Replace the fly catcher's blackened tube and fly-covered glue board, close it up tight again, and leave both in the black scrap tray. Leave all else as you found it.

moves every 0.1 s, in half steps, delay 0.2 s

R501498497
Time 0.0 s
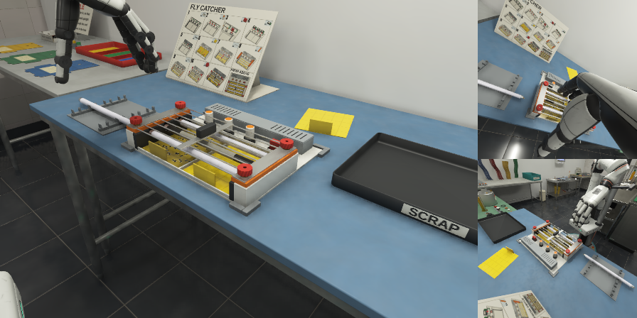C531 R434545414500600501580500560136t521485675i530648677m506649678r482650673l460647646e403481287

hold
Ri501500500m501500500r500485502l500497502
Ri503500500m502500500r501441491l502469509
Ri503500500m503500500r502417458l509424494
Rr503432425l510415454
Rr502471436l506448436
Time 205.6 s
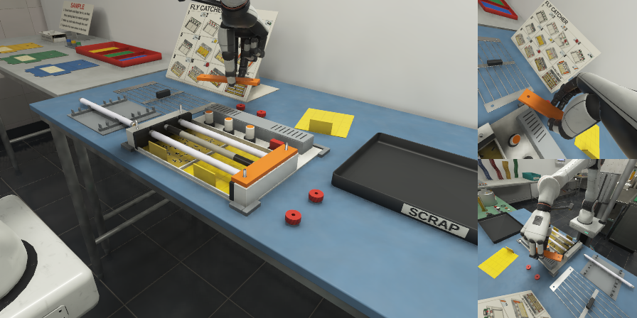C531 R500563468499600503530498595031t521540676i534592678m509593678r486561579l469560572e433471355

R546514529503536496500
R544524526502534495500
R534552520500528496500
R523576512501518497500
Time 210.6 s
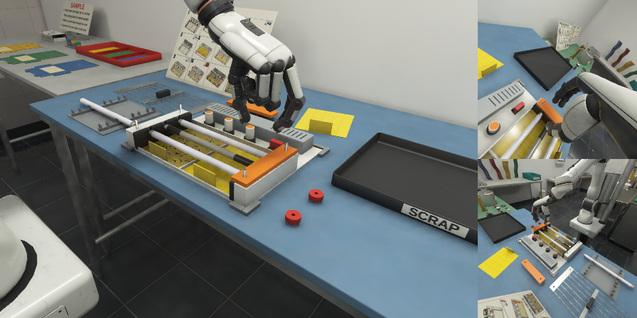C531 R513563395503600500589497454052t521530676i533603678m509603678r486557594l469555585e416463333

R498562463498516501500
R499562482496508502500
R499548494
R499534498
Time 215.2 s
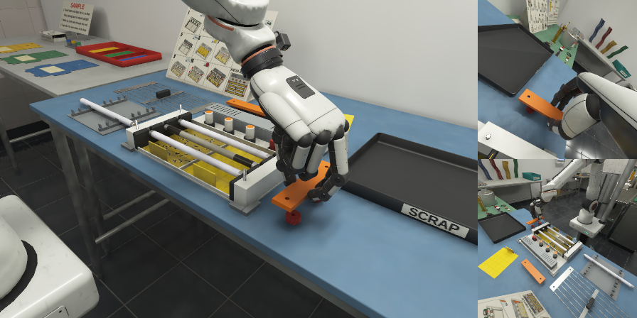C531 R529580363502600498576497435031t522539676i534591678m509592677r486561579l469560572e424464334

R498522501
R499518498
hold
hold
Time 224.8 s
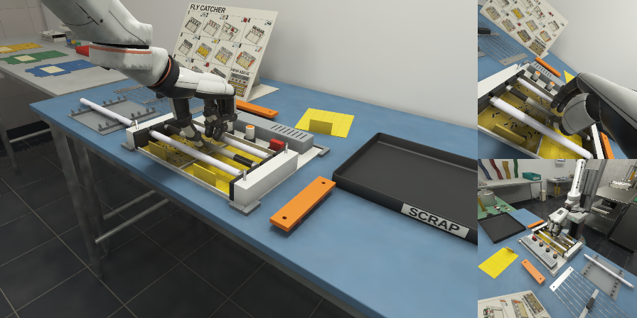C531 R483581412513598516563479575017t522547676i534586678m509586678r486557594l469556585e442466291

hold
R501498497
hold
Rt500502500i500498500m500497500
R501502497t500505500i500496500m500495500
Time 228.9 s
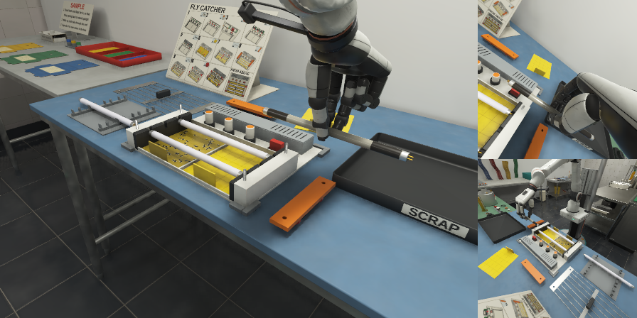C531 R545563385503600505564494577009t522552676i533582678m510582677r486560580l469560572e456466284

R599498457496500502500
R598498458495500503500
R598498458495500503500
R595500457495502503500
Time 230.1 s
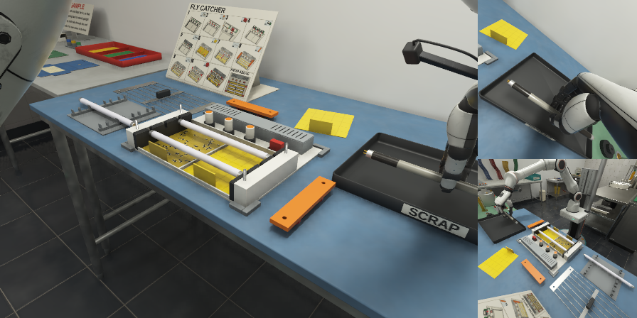C531 R592576365496600496564505577009t522552676i533582678m510582677r486560580l469560572e488484291

hold
hold
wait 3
R496498500t504538483m498480490r499501500
hold
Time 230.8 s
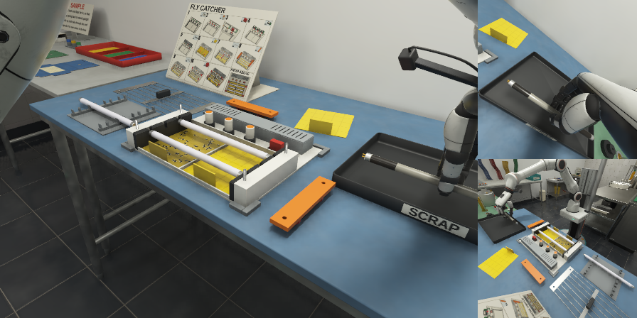C531 R591577365497600496564505576009t522552676i533582678m510582677r486560580l469560572e488484291

hold
hold
R499510498
R499522498
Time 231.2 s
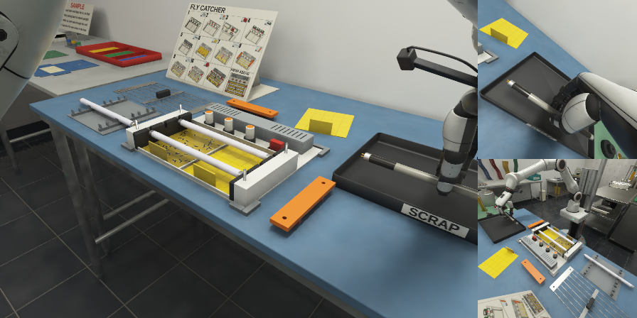C531 R591577365497600496564505576009t522552676i533582678m511582677r485561580l469560572e488484291

R500534496498502501500
R501534497
R499532498
R497524499
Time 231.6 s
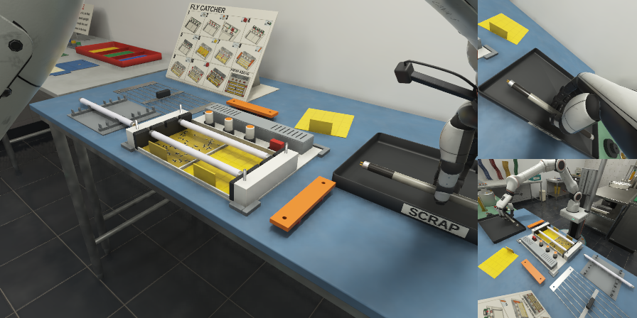C531 R591583365496600496565506576009t522552676i533582678m511582677r485561580l469560572e489485292

R497516499
R497510499
R499504498
hold
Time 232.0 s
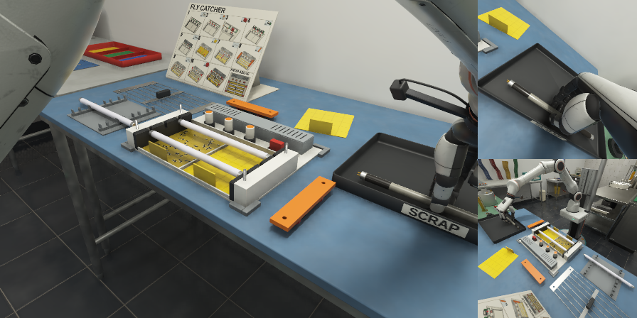C531 R591588365496600496565506576009t522552676i533582678m511582677r485561580l469560572e491487293

hold
Rt502520493i499490496m498490495
R497500499500498500500t500501500i500500501m500499500
Rt500499500i500501500m500501500
R497500499500500500500t500499500i499502500m501502500
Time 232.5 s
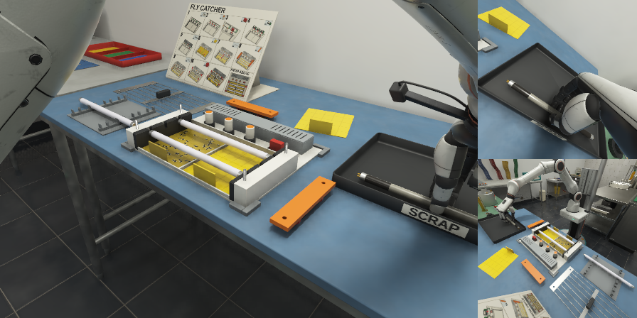C531 R591589365497600496565505576009t522551676i533582678m510582677r485561580l469560572e491487293

Rt500500499i500503499m500502499
R500498500t500499499i500504500m500503500
R500486500t500494500i501509501m499508500r500499502l501497503
R499468498i501510501m499506500r500497509l500498504
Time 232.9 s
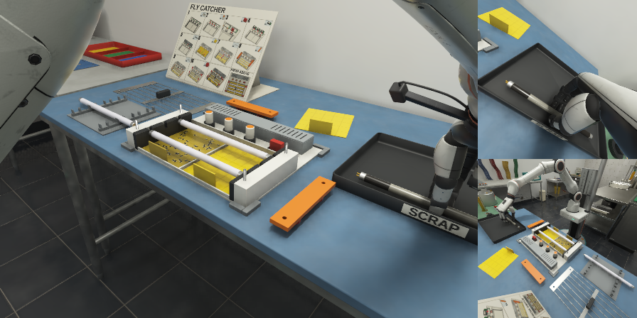C531 R591589365497600496565505576014t522548676i533583677m511584677r485561580l469560572e491487293

R499438498i501504501r500499507l501497508
R496416500r500499504l501499505
R481408506i500498500r500500503
R463408511501500497500m499500501r500500503l501500502
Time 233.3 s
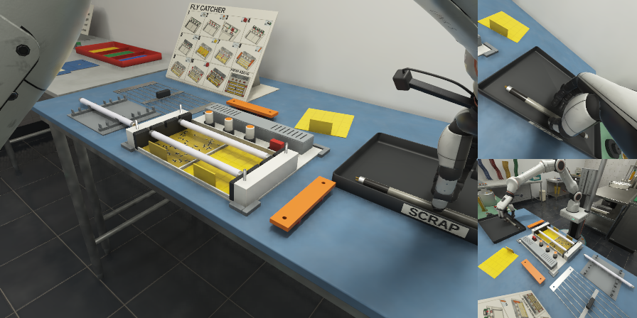C531 R591582365497600496564505576028t521543676i534593678m510591677r486558587l469557577e489485292

R434434518503500496500r500500503l500500502
R413462525r500500503l500500502
R400484530504498498500r500500503l500500503
R398494531504498498500r500500502l501500502
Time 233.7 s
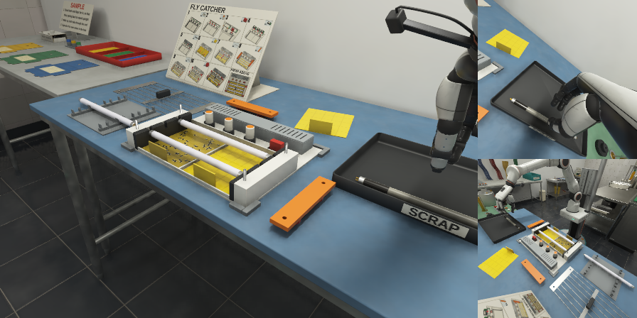C531 R584564367499600497565503576028t521542676i534591678m509591678r486558590l469556581e480478289

R397498529504500498500r500499502
R397498529504500498500l501500501
R399498528504500498500
R398500531504500498500
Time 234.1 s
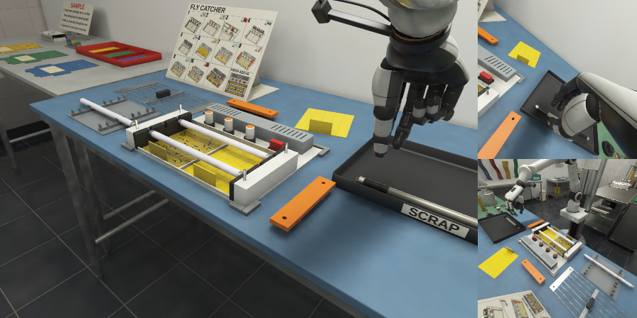C531 R562562374501600500565499576028t521542676i534591678m509591678r486558593l470556584e465469285

R400498530504498498500
R401498527504498498500
R399498528504500498500
R398500531504500498500
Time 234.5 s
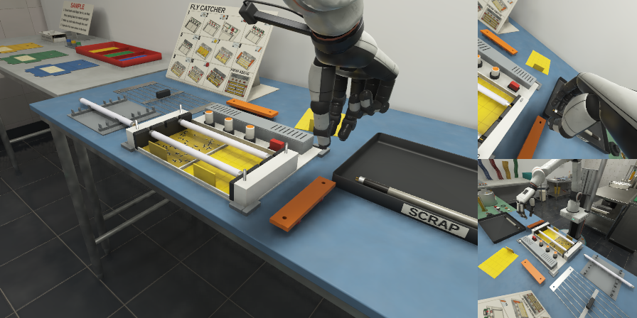C531 R540562381504600503564495576028t521542676i534591678m509591678r486557594l470556585e453465280

R400498530504500498500
R399498528504500498500
R397500529504500498500
R398500531504498500500
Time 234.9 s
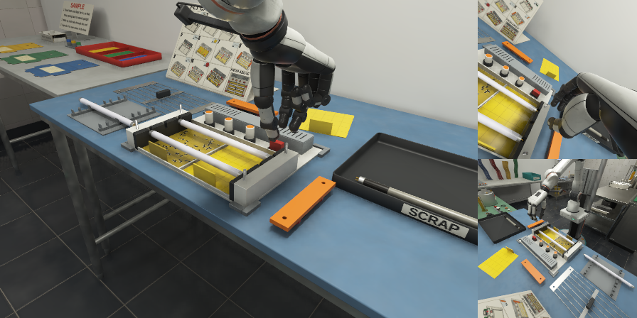C531 R518562388507600506564491576028t521542676i534591678m509591678r486557594l470556585e444463275

R400500530506498499500
R400500530505500497500
R400500530504500498500
R402500529504500500500
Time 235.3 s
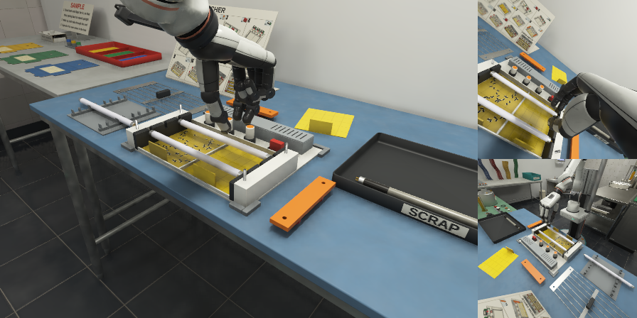C531 R496562395510599510564486576028t521542676i534591678m509591678r486557594l470556585e439462272

R399500528504500500500
R402502529504498498500
R406514529504498498500
R416528526504498498500
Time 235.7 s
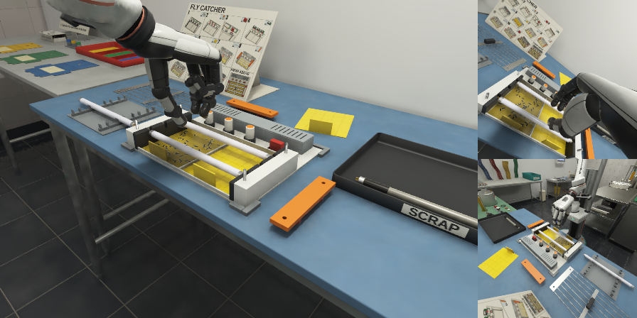C531 R474562402512598513564482575028t521542676i534591678m509591678r486557594l470556585e437462273

R445548517
R476558506
R495550498
R501528497
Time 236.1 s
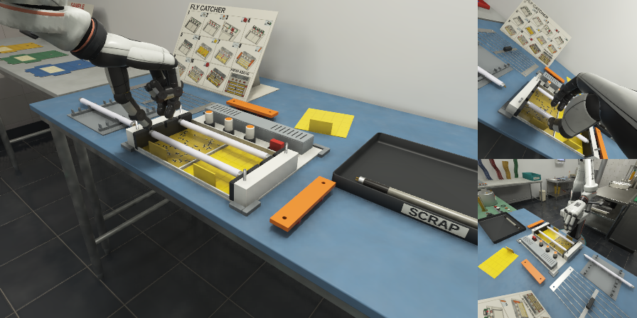C531 R456568408515598515563479575028t521542676i534591678m509591678r486557594l470556585e435463280

R503512496501500502500
hold
R501498497
hold
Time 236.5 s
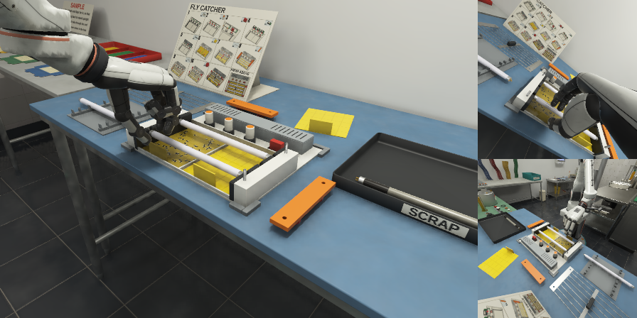C531 R456576408514598515563479575028t521542676i534591678m509591678r486557594l470556585e435464284

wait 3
R504498498
hold
hold
R501498497
hold
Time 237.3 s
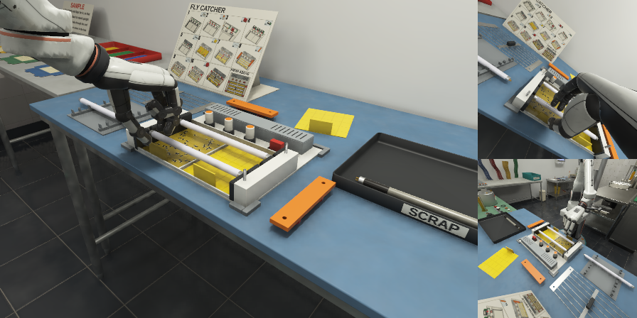C531 R456576408514598515563480575028t521542676i534591678m509591678r486557594l470556585e435464284

Rt500501501i500497500m500496500
Rt500504501i500494500m500494500
Rm500494500
R500506496t500506500i500496500
R497514495t500509497i499495498m500495498r500500498l500500499
R497518495502500499500t500502500i500499500m500500499r500500499l500499500
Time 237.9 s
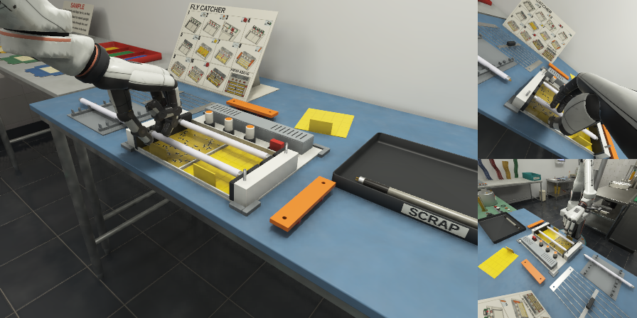C531 R456576408514598515563479575018t522546677i534585678m509585678r486557594l470556585e435464284

R500518496m500501500r500500501
R501518497r500500501
R502518499
R502514499
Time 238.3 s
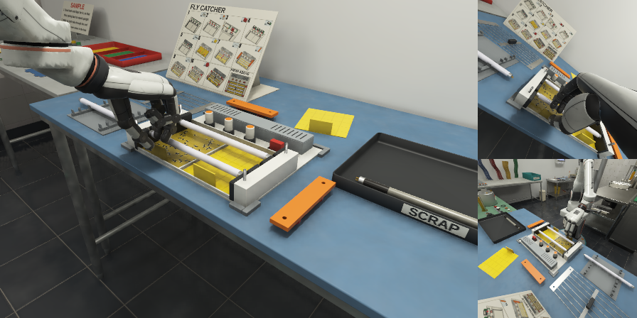C531 R455581408514598516563479575014t521549677i534584678m509584678r486557594l470555585e435465285

R503510496
R501506497
hold
hold
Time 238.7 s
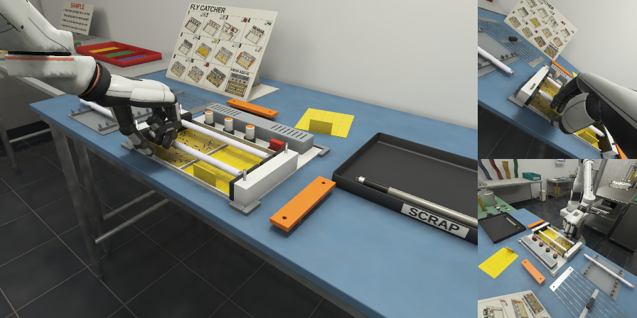C531 R456584408514598516563479575015t521548677i534584678m509584678r486557594l470555585e435465288

hold
R502498499t500507500i500494500m500495500
R503498501
Rt500507499i500494499m500495500
R502498499t500506499i500494499m500495500
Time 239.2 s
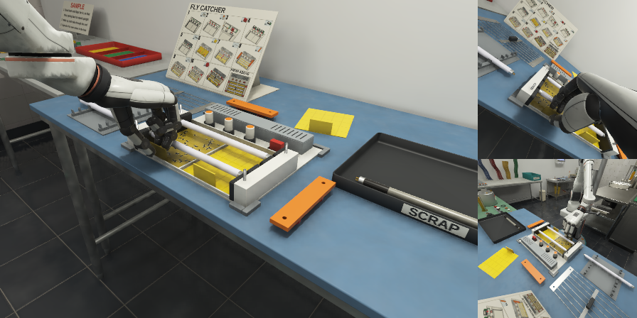C531 R456584408514598516563479575008t522552677i534581679m509581678r486557594l470555585e435465288

Ri500495500m500495500
Rt500501500i499500500m500499500
Rt501510496i498497498m500497497r500500498l501501498
R501498497t502519492i498492496m499493495r500500496l501501496
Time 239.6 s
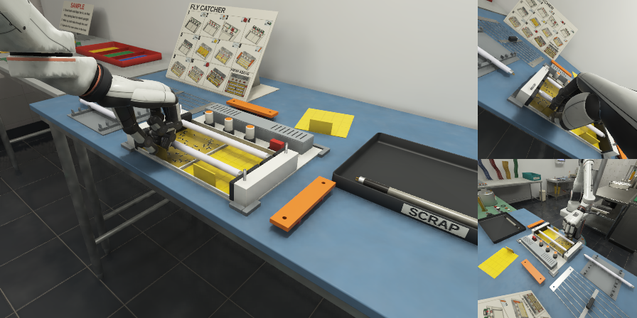C531 R456584408514598516563479575000t521555677i535576679m509577679r486557594l470555585e435465288

R501494497t503525490i497488495m499489494r500500496
R501488497t502523491r500500496l501501496
R502484499r500500496l501501496
R502484499r500501496
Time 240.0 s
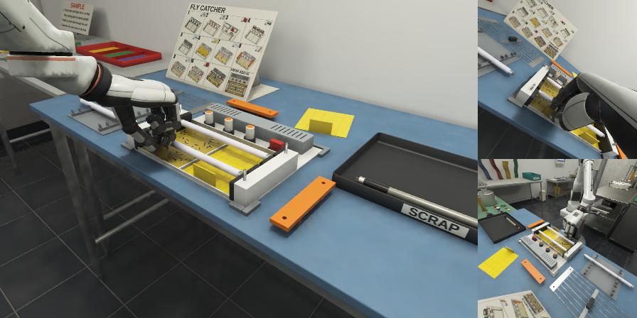C531 R456583408514598516563479575000t521558676i533577678m508577677r486557590l470556581e435465288

Rr500501496l500501497
R499496498r500501496l500501497
hold
Rr500501496l500501497
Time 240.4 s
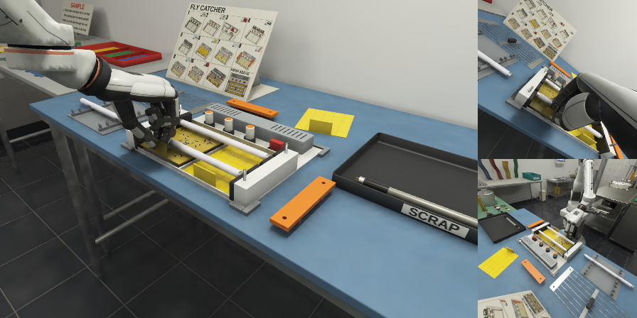C531 R456581408514598516563479575000t521558676i533577678m508577677r486558585l470557576e435465286

R500498496
R498498488
R492498477r499502499l500501499
R484498470
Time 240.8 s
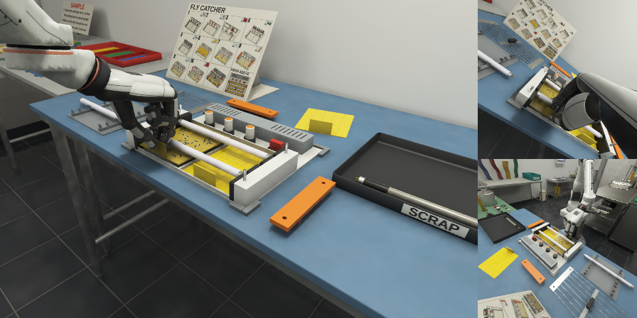C531 R456581408514598516563479575000t521558676i533577678m508577677r486558581l469559573e435465286

R478498464
R469498456r500502499
R459498447
R455498443
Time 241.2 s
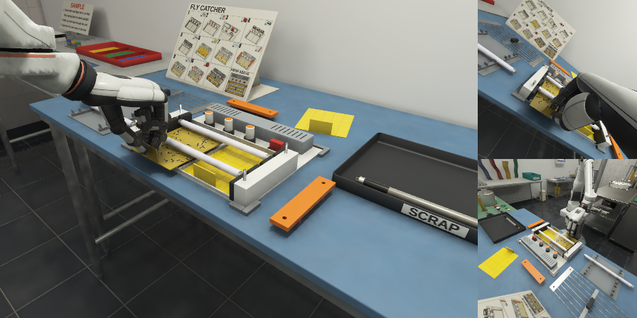C531 R451581401514598516563478575000t521558676i533577678m508577677r486560580l469560572e434464281

R455500443
R455500443
R456498445
R456496445
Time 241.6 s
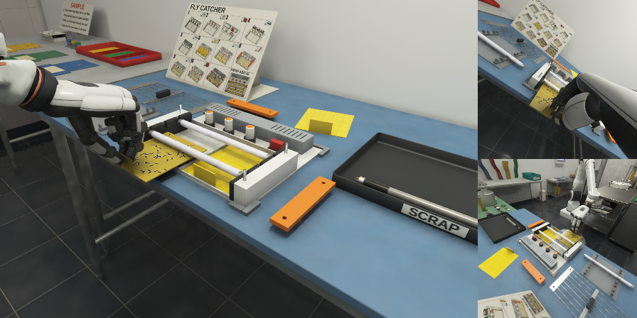C531 R441581389515597517563478575000t521558676i533577678m508577677r486561579l469560572e434462272

R456492445
R459480450497500504500
R466466459494500506500
R483440477487500509500
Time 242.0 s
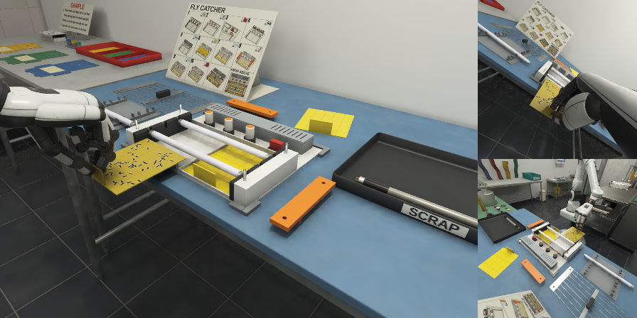C531 R431579377514597517563478574000t521558676i533577678m508577677r486561579l469560572e436462264

R502416495482500512500
R530410504483500514500
R557426505486500512500
R583456505492500507500
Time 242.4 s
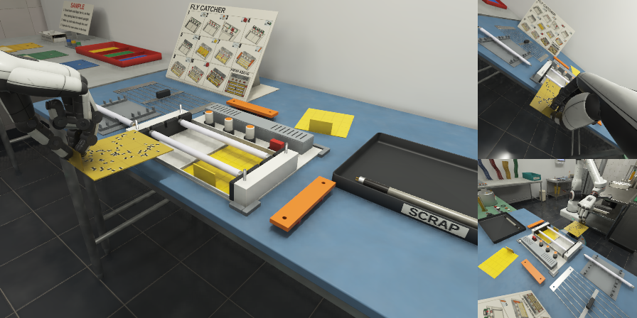C531 R429565373508599509564488576000t521558676i533577678m508577677r486561579l469560572e441462253

R600482504
R608498502
R608498502
R608500502
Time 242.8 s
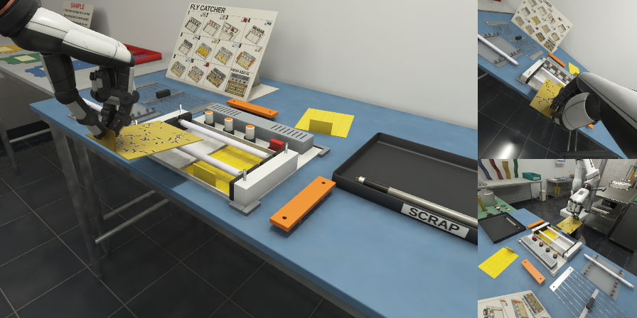C531 R447558374503600504564495577000t521558676i533577678m508577677r486561579l469560572e439464246

R610500501
R611500503501502497500
R608498502
R608500502t502521492
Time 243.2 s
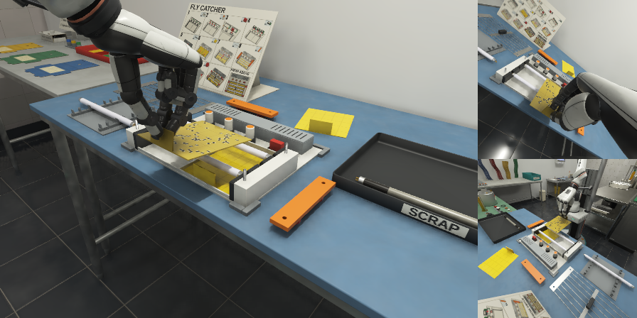C531 R471558375503600504564496577000t521558676i533577678m508577677r486561579l469560572e433463247

R611500503
R611500503
R610498501
R610498501
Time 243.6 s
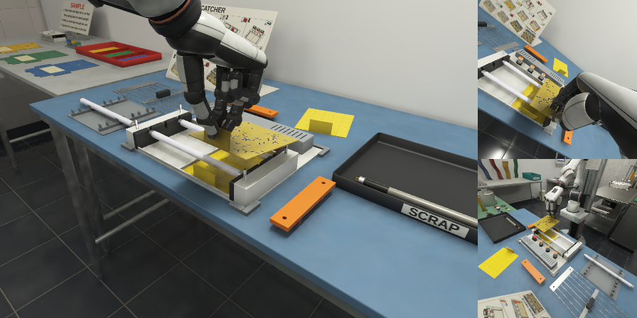C531 R495558376503600503564496576000t521558676i533577678m508577677r486561579l469560572e433462255

R608500502
R609500504502500499500
R609502504
R608500502
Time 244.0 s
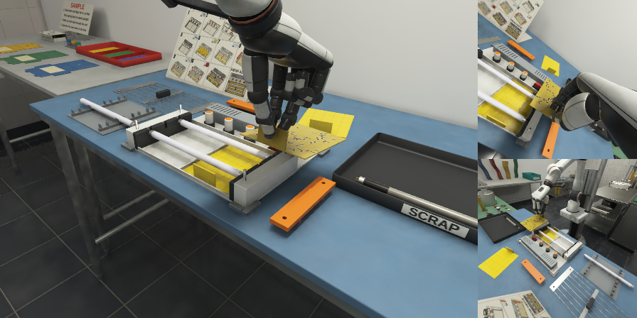C531 R519557376503600503564495576000t521558676i533577678m508576677r486561579l469560572e439462266

R608500502
R607500503
R607502503
R607500503
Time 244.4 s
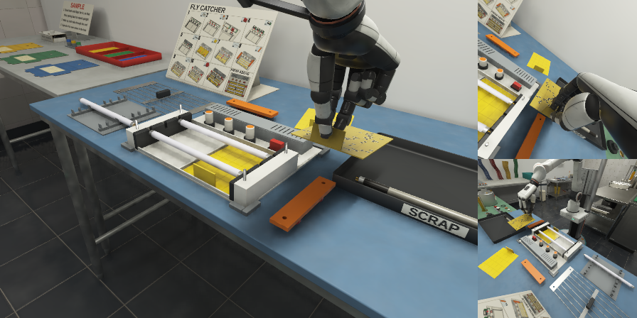C531 R543557377502600504564496577000t521558676i533577678m508576677r486561579l469560572e450464277

R607500503
R605500504
R605504504503502496500
R598520503506502494500
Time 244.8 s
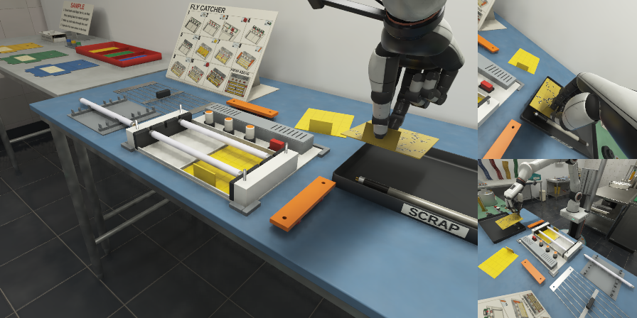C531 R566557378502600503564496577000t521558676i533577678m508576677r486561579l469560572e465470286

R581538501510502490500
R546556500516500487500
R515564498517500486500
R498552496514502488500
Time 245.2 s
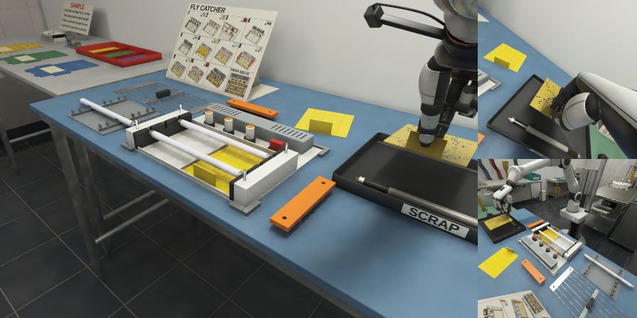C531 R586563379506599508564490576000t521558676i533577678m508576677r486561579l469560572e479478291

R494534497509502491500
R495516498
hold
hold
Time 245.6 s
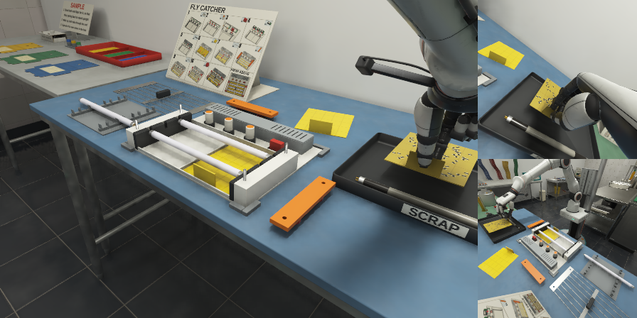C531 R587573378514598516563479574000t521558676i533577678m508576677r486561579l469560572e480478290

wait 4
R497498499
R496498500
hold
hold
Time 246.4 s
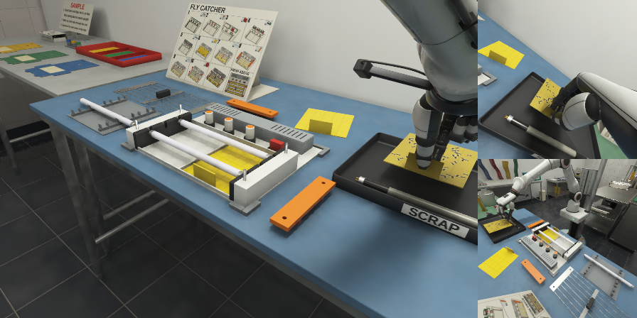C531 R587573379514598516563479574000t521558676i533577678m508576677r486561579l469560572e480478290

R499498498
R499500498t501521492i498488495m500491496
R500510500
R500522500
R500532500
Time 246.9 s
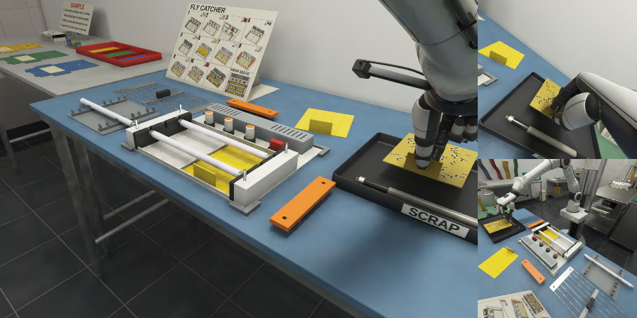C531 R587573379514598516563479574000t521558676i533576678m509577677r486561579l469560572e480478290

R499536498
R499532498
R499524498
R497516499
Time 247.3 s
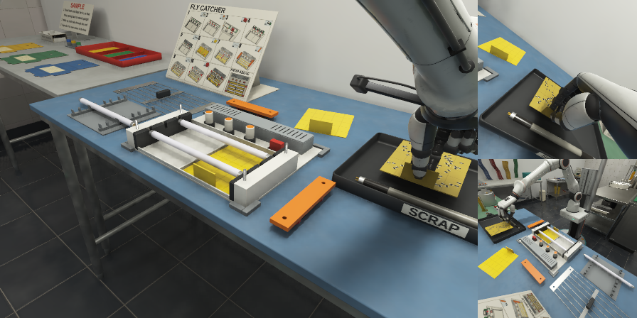C531 R587580379514598516563479574000t521558676i533576677m509577677r486561579l469560572e482480292

R497512499
hold
hold
hold
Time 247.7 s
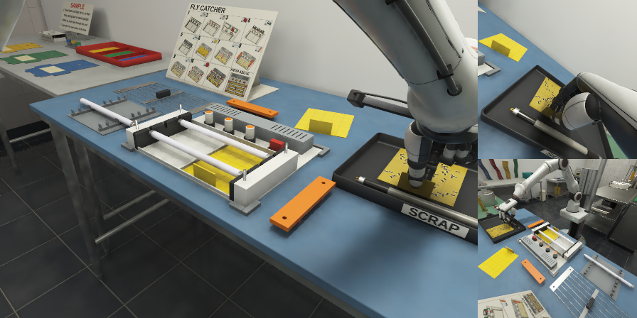C531 R587585379514598516563479574000t521558676i533576677m509577677r486561579l469560572e483481292

R499500498500498500500t501516495i499492497m499492497
Rt500505498i500497499m500497499
Rt500499500i500501500m500501500
R499498498t500499500i499501500m500501500
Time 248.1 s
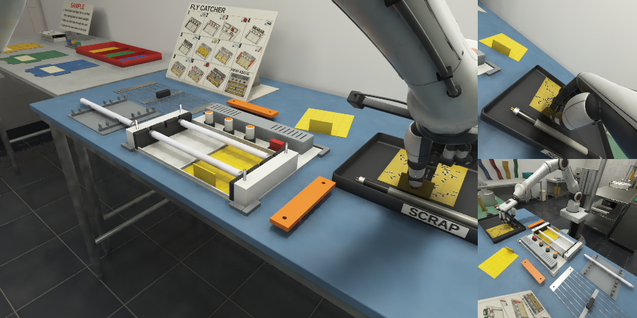C531 R587584379514598516563479575000t521557676i534576678m509577678r486561579l469560572e483481292

R499486498t500499500i499502500m500502500
R498466501t500498500i500502500m500502500
R496434505t500494500i500506500m500506500r500499502l500499502
R492414511t500491500i500508500m500508500r500500505l500500504
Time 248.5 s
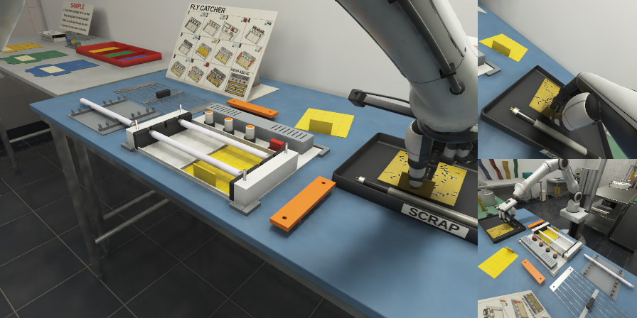C531 R587583379514598516563479575003t521555676i533579678m510579678r486561579l469560572e483481292

R482414537500496500500r500499506l500498505
R470432565498492501500r500495506l501497508
R461462586498490501500r500496506
R455484596500490500500r499501505l501500503
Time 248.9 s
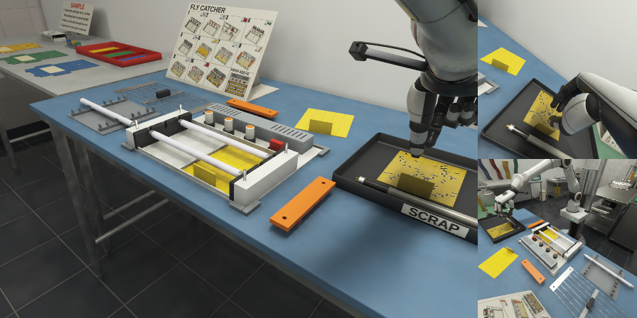C531 R584566385513598517561479576019t521547676i533587678m510587678r486560585l469558577e479478291

R452498600502488499500r500501505l501500502
R452498600502488499500m499500500r500500503l501500502
R454496599502488499500
R454498599502488499500r500499501l500499501
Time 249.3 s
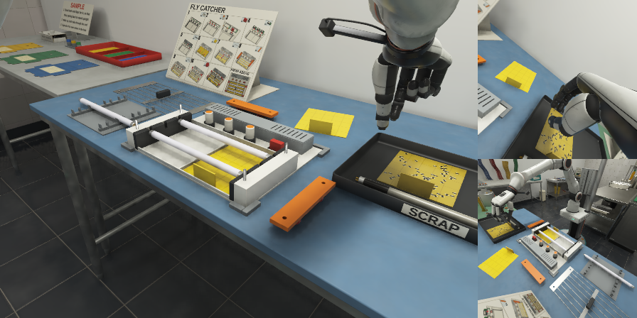C531 R575563406512598517555480581020t521546676i533587678m509587678r486558592l470556583e478481298

R452498600502488499500l500499501
R452498600503488501500r500500501
R455500596503488501500
R455506593504488500500
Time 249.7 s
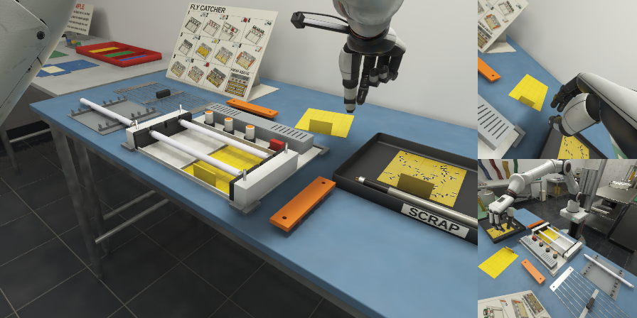C531 R565563428510598517548480586020t521546676i533587678m509587678r486557594l469555584e479488309

R465528574504490498500
R479546546
R491544521
R497530504
